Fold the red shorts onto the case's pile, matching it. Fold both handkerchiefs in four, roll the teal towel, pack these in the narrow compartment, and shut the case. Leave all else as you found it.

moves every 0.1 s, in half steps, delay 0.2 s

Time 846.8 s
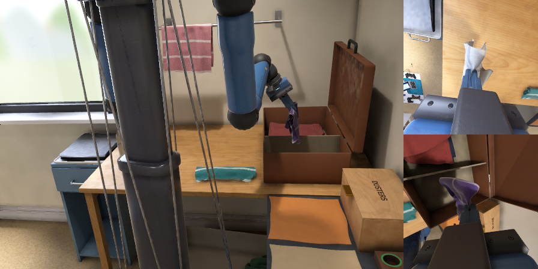C523 R583619582553584491583446488003e527596516 L391649646505600499599495485003e412592570

hold
hold
hold
hold
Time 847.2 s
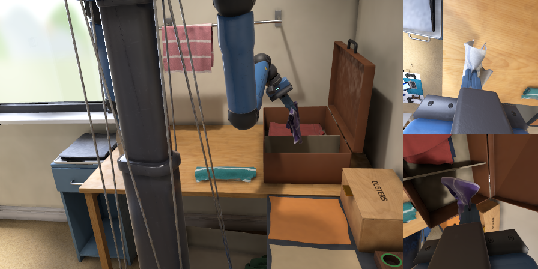C523 R583619582553584491583446487003e527596516 L391649646505600499599495485003e412592570

hold
hold
hold
R494516499501500504500
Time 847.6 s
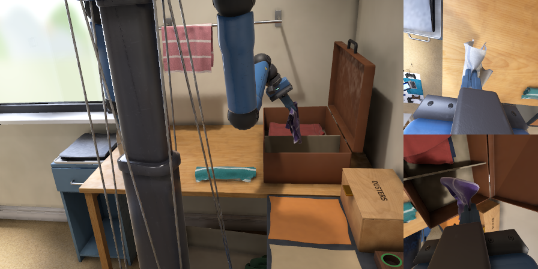C523 R583619582553584491583446488003e527596516 L391649646505600499599495485003e412592570

R490534500503500510500
R490540500505500512500
R490538500502502512500
R487540500502502512500
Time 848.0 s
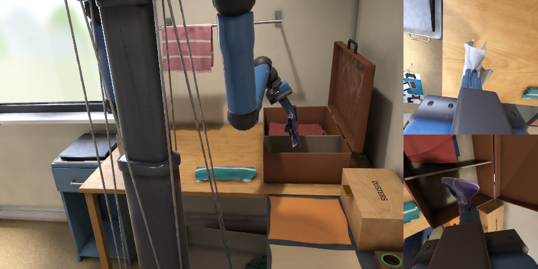C523 R582625582548587493586451486003e526597515 L391649646505600499599495485003e412592570

R488538502503500513500
R487538500503500513500
R487538500503500513500
R487540500504500515500
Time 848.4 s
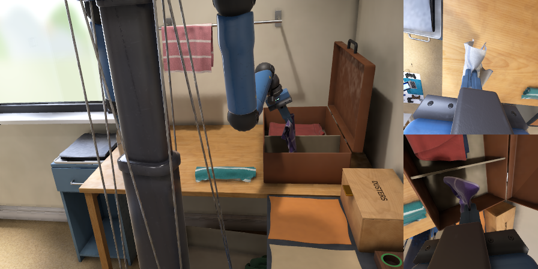C523 R579634582540591494590460485003e526597514 L391649646505600499599495485003e412592570

R488540502503500516500
R486540502503500516500
R487540503504500517500
R486540502503500519500
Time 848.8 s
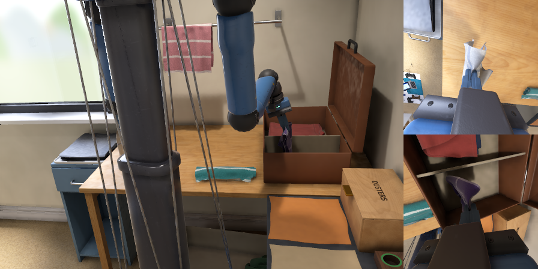C523 R576643583529596495594471484003e526597513 L391649646505600499599495485003e412592570

R486538502503500519500
R486538502504500517500
R487536503504500517500
R491522502
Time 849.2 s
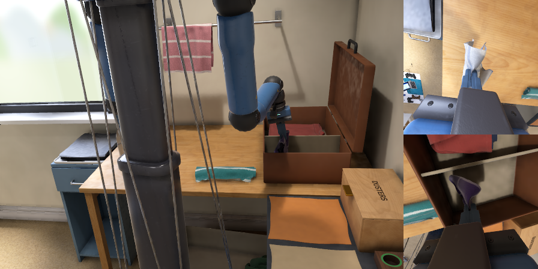C523 R573652583515599497597484484003e527597514 L391649646505600499599495485003e412592570

hold
hold
hold
hold
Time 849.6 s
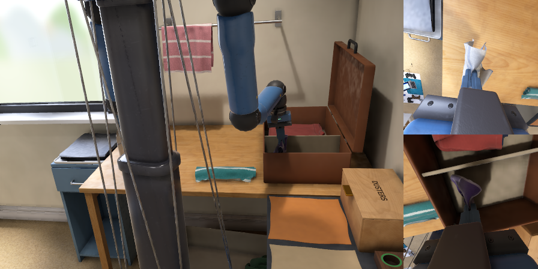C523 R572655583511599498598489484003e528597514 L391649646505600499599495485003e412592570

hold
R500498497
hold
hold
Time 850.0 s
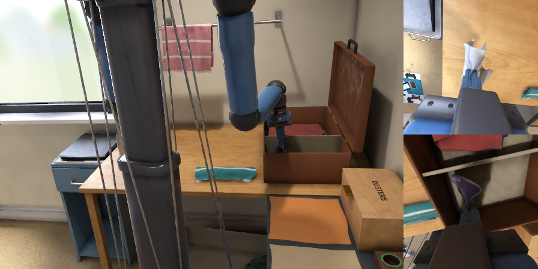C523 R572655583511599498598489484003e528597514 L391649646505600499599495485003e412592570

R500500500
hold
hold
hold
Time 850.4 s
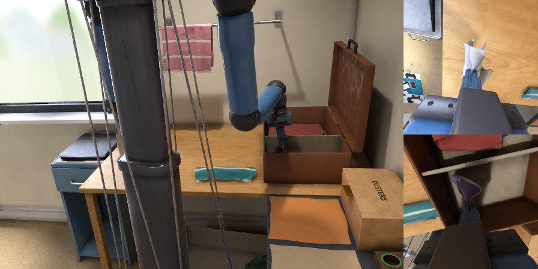C523 R572655583511599498598489484003e528597514 L391649646505600499599495485003e412592570

hold
hold
hold
hold
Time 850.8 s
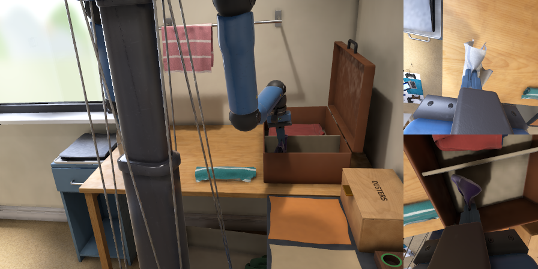C523 R572655583511599498598489484003e528597514 L391649646505600499599495485003e412592570

hold
R494498499500498503500
R490498500
R488498502500500503500
R487498503501500504500
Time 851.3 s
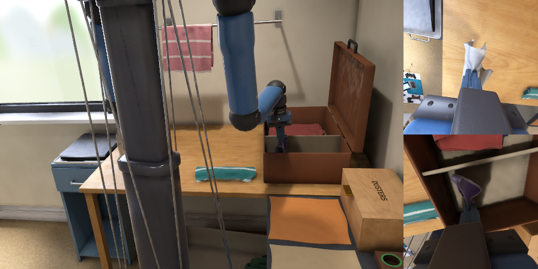C523 R571654583510599498598490484003e528597514 L391649646505600499599495485003e412592570

R488498502
R487498500501500502500
R488498502500500503500
R488498502500500503500
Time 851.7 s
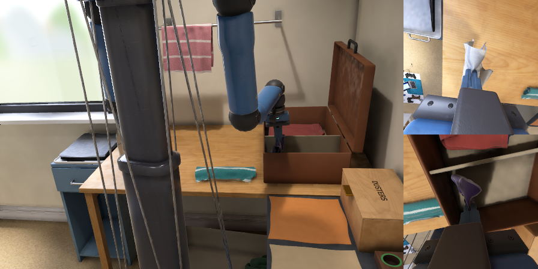C523 R569654584508600499598492484003e527597513 L391649646505600499599495485003e412592570

R488498502
R487498500501500504500
R487498500
R490498500
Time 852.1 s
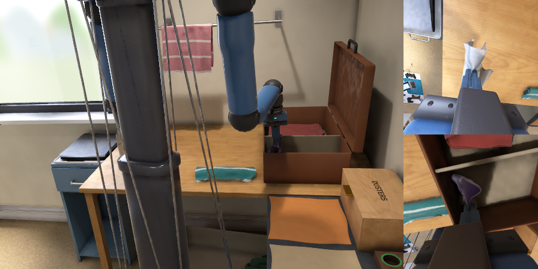C523 R566654584506600499599493484003e527597513 L391649646505600499599495485003e412592570

R488498502500500503500
R488498502
R488498502501500502500
R493502501503500503500
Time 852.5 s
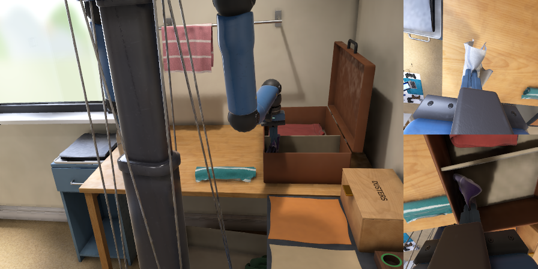C523 R563654584504600499599496484003e527597513 L391649646505600499599495485003e412592570

R503504500
R507506499500500503500
R509508498500500503500
R509508498
